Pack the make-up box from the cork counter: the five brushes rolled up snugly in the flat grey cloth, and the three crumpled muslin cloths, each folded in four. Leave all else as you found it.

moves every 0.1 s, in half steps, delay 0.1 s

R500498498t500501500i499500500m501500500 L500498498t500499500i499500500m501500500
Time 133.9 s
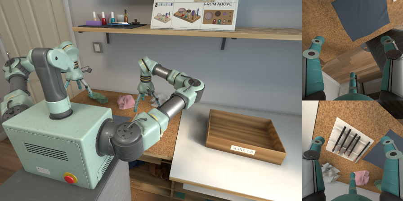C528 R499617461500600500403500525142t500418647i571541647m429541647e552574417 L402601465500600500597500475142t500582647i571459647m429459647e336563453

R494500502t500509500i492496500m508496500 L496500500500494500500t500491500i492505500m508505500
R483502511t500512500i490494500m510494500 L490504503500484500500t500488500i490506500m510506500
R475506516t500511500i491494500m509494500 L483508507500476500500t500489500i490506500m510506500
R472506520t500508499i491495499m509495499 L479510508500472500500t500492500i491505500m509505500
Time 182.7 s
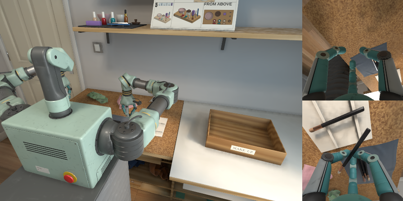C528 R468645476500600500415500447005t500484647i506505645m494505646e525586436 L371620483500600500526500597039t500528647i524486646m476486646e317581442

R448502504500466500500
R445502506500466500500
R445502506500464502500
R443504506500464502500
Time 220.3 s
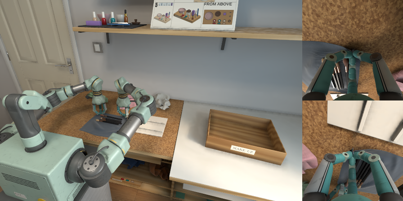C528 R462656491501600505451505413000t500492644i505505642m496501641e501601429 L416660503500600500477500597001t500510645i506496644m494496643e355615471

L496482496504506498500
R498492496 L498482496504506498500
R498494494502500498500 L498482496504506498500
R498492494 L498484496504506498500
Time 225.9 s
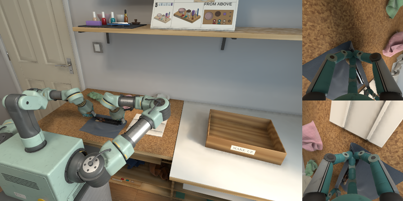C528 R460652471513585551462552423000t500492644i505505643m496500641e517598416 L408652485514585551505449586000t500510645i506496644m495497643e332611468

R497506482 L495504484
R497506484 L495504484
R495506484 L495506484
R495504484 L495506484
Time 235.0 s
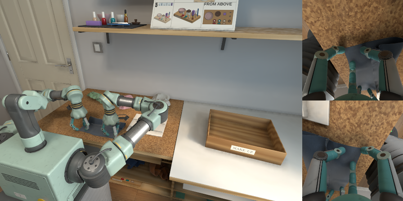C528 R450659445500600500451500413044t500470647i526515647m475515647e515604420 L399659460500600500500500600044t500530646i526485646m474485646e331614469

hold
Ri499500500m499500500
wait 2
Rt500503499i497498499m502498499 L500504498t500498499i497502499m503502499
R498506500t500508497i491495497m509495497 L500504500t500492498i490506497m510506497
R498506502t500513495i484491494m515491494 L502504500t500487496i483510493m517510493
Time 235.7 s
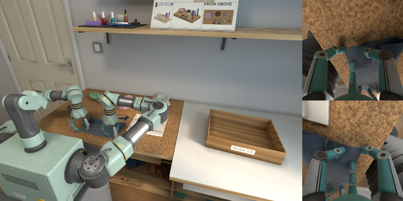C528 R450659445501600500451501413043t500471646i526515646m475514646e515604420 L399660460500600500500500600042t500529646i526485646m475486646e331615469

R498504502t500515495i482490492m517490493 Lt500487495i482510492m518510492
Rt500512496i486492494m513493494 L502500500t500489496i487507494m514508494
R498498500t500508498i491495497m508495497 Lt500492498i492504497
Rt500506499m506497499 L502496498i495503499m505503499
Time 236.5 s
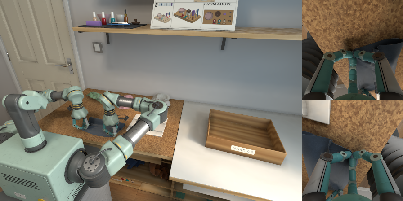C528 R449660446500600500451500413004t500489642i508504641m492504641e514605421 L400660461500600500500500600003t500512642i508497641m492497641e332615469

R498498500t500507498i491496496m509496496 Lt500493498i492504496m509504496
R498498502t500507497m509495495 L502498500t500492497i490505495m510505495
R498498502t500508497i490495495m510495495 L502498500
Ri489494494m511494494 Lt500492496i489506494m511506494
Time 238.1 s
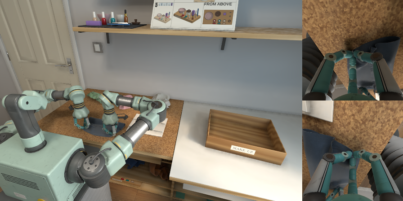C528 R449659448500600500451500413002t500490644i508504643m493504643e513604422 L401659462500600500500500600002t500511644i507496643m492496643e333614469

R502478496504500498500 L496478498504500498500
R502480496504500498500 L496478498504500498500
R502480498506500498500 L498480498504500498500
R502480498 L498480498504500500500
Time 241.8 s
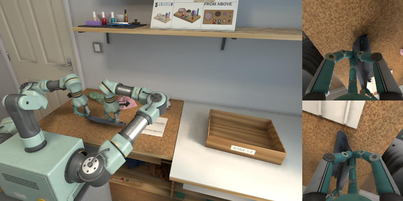C528 R453641457505598517454517413002t500490644i508504643m493504643e513590417 L402641472505598517502483599002t500510644i507496643m492496643e332600466

R502488504 L502488504
R502488504 L502488504
R502490502
L500494500
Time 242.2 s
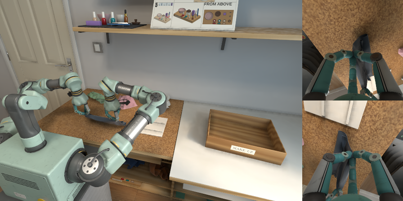C528 R453640458505599517454517413002t500490644i508504643m493504643e512590416 L402640473505598517502483599002t500510644i507496643m492496643e332599466

hold
R500498498
hold
hold
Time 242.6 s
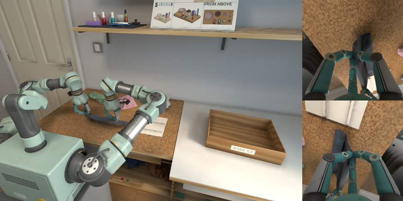C528 R453639458505598517454517413002t500490644i508504643m493504643e512589416 L403639473505598517502483599002t500510644i507496643m492496643e332599466

hold
hold
hold
hold
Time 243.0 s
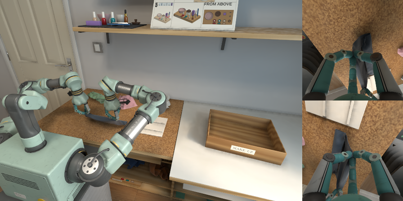C528 R453639458505598517454517413002t500490644i508504643m493504643e512589416 L403639473505598517502483599002t500510644i507496643m492496643e332599466

hold
hold
hold
R501494508 L501494508
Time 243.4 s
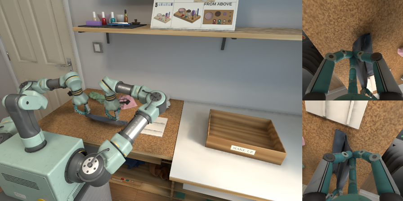C528 R453639458505598517454517413002t500490644i508504643m493504643e512589416 L403639473505598517502483599002t500510644i507496643m492496643e332599466

R505490518 L505490518498500500500
R506488525498500502500 L506488527
R508490527 L506488527498500502500
R508490527 L506490527498500502500
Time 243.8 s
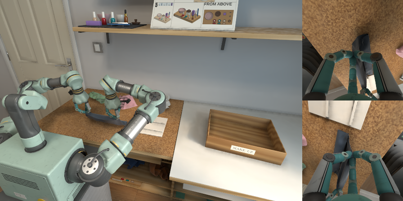C528 R454638461504599516454516413002t500490644i508504643m493504643e511589417 L403638475505599516502484599002t500510644i507496643m492496643e333598466

R508492527498500500500 L506492527
R508492525 L506494527498500500500
R506496525498500500500 L506496527
R506496525498500500500 L506496525498500500500
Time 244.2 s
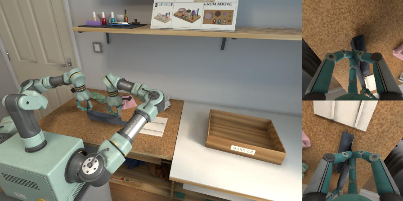C528 R455637466504599515454515413002t500490644i508504643m493504643e510588418 L404637480504599515503485599002t500510644i507496643m492496643e335597466

R506498525 L506496525
R508498525498500500500 L506498525498500502500
R508500525496500502500 L506500525498500502500
R508504525 L506502525496500502500
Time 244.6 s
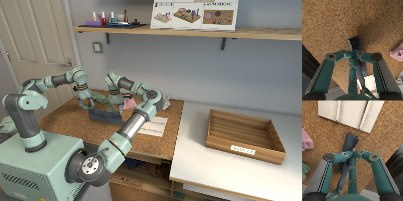C528 R457637471504599513454513412002t500490644i508504643m493504643e508588419 L406637486504599513503487599002t500510644i507496643m492496643e337596466

R506506525496500502500 L506506525496500502500
R506508525496500502500 L508508527496500502500
R506510525 L508512527496500502500
R508512525496500500500 L506512525496500500500
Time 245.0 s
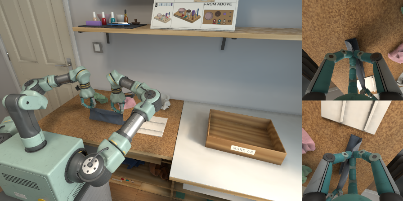C528 R458639476502599510453510412002t500490644i508504643m493504643e506590421 L407638490502599510503490599002t500510644i507496643m492496643e340597467

R508514525496500500500 L506514523496500500500
R506514525496500500500 L506514523496500500500
R504516522496500502500 L504516522496500502500
R504516520496500502500 L504516520496500502500
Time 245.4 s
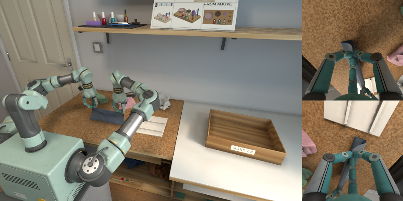C528 R459641480502600508453508412002t500490644i508504643m493504643e504591423 L408641494502600508503492600002t500510644i507496643m492496643e342598467

R505514518496500502500 L505514518
R505512516 L505512516498500502500
R505512514498500500500 L505512516498500502500
R505514514498500500500 L503514514
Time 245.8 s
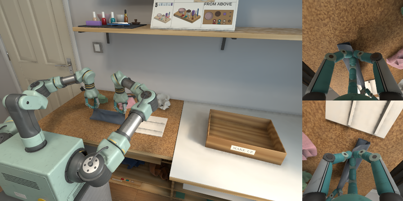C528 R460644484501600505453505412002t500490644i508504643m493504643e502593426 L409644498501600505503495600002t500510644i507496643m492496643e346599468

R505514514 L503514514498500500500
R505514514498500502500 L503514514498500500500
R503514512 L503514514498500500500
R503514512498500500500 L503514512498500502500
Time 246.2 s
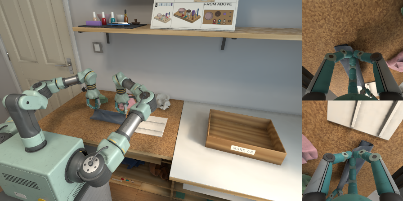C528 R461647487501600504453504412002t500490644i508504643m493504643e501595427 L410647501501600503503496600002t500510644i507496643m492496643e347601468

R503516510498500500500 L503514510498500502500
R503516510496500500500 L503514510
R503516508 L501516510498500500500
R501514508498500502500 L501516508496500500500
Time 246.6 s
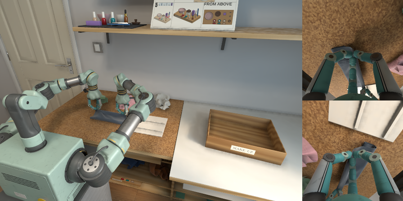C528 R461650489501600502453502412002t500490644i508504643m493504643e499597429 L411650503500600502503498600002t500510644i507496643m492496643e349602469

R502514506498500502500 L502516506
R502510504
hold
hold
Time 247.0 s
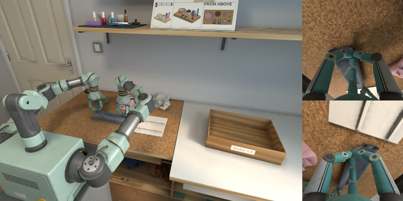C528 R462653490500600500453500412002t500490644i508504643m493504643e498598430 L411653505500600500503500600002t500510644i507496643m492496643e351604469

hold
hold
hold
R500496496
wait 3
R500504498 L500506500
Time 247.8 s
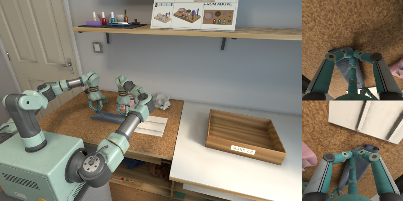C528 R462653490500600500453500412002t500490644i508504643m493504643e498598430 L411653505500600500503500600002t500510644i507496643m492496643e351604469

R500512500 L500512502
R500518500 L500518502
R500516500 L500518500
R500514498 L500514498
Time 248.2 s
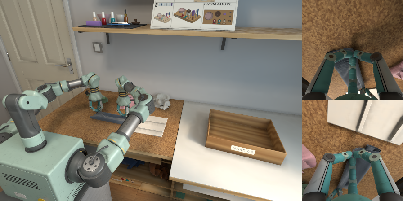C528 R462655491500600500453500412002t500490644i508504643m493504643e498600430 L411655506500600500503500600002t500510644i507496643m492496643e351605470

R500512498 L500512498e506520504
R498512496 L500510496
R496510496 L500510494
R496508496 L500508494
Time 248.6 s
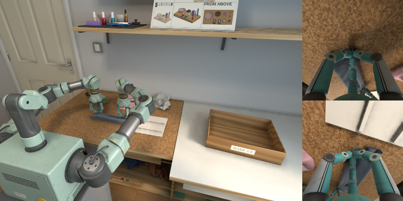C528 R462658491500600500453500412002t500490644i508504643m493504643e499601431 L411658505500600500503500600002t500510644i507496643m492496643e351608470

R496506496 L500506494
hold
R498500496
hold
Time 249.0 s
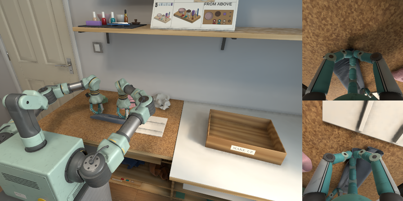C528 R461659490500600500453500412002t500490644i508504643m493504643e499602431 L411659505500600500503500600002t500510644i507496643m492496643e350609470

hold
hold
R500496498t500508496i489494494m510494494 L498496498t500491496i489506494m512506494
R502492498t500501499i497499498m502499498 L498492500t500498498i497501498m504501498
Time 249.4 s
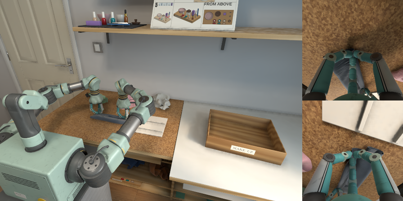C528 R461659490500600500453500412002t500490644i508504643m493504643e499602431 L411659505500600500503500600002t500510644i507496643m492496643e350609470

R504490500t500488502i510506503m490506503 L496490502t500511501i510494502m490494502
R506490500t500485503i513508504m486508504 L496490502t500514502i514492503m486491503
R506490500t500486502i514508503m486508503 L496490502t500514502i514492503m486491503
R506490498t500496501i506504502m494504502 L494490502t500505501i507496502m494496502
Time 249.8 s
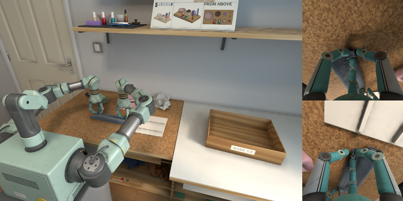C528 R462658491500600500453500412025t500478646i517509646m483510646e499602431 L411658505500600500503500600024t500522646i517490645m483490646e350609470

R504486496t500492500i509505500m491505500 L492486501t500507501i507496501m493496501
R502482496t500487500i512507500m488507500 L492482499t500505500
R500474494 L492476499m496498500
R500470494 L490472499
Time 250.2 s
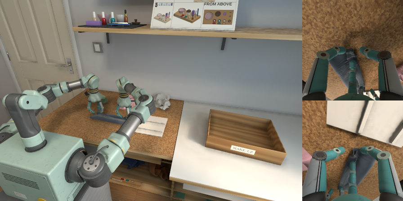C528 R463656491500600500453500412051t500466647i529516646m471516647e499600430 L410656506500600500503500600042t500529647i525486647m475486647e350607470

R500466494 L490468499
R500466494 L488466499
R499468492 L488466497
R499472492t500496500i503502500m496502500 L484468497
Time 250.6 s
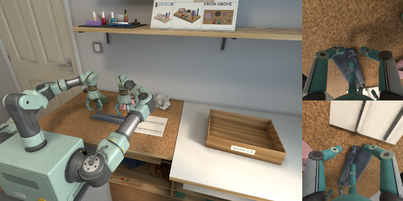C528 R463651490500600500453500412060t500462647i533519646m467519647e499597429 L408651506500600500503500600043t500530646i526485647m474485647e349604469

R497474492500496500500t500487500i511507500m489506500 L482468499500502500500
R494478494500492500500i510506500m490506500 L478470498500506500500
R491480491500490500500 L472470494500506500500
R487480491500490500500t500498500 L467470491500508500500
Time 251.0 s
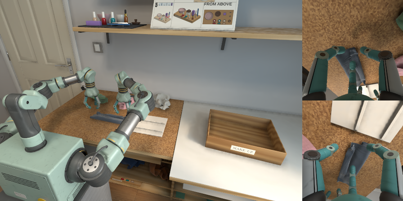C528 R462646489500600500456500410083t500450647i543524647m458524647e498594428 L404645506500600500505500600044t500530646i526485647m474485647e346600468

R481480491500490500500 L461470489500508500500
R475482490500490500500 L455470487500508500500
R473484490500488500500 L449470484500508500500
R469484490500488500500 L445470482500508500500
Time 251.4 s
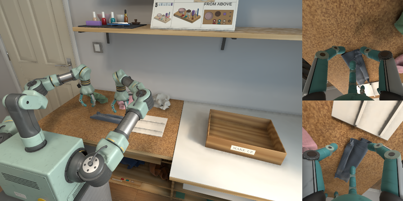C528 R459644488500600500461500408084t500450647i543525646m457525647e497592428 L398641505500600500509500600044t500530646i526485647m474485647e341597467

R467484489500490500500 L441470482500508500500
R463486489500490500500 L437470479500508502500
R463488487500490500500 L433470479500506502500
R463490487500490500500 L436472477500506500500
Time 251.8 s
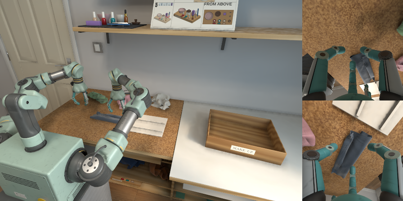C528 R452641486500600500468500405084t500450647i543525646m457525647e493590429 L386636501500600500515500599044t500530646i526485647m474485647e329593463

R475494490 L455478483
R486496495
hold
L502498498
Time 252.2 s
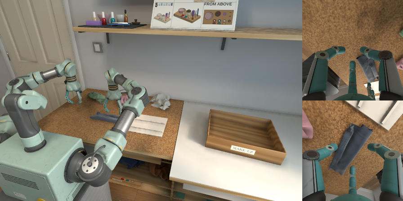C528 R448641485500600500471500404084t500450647i543525646m457525647e491590430 L380633499501600500516500599044t500530646i526485647m474485647e323592461

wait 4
L502496496
hold
hold
R498498496t500505500i496498500m504498500
R494502496
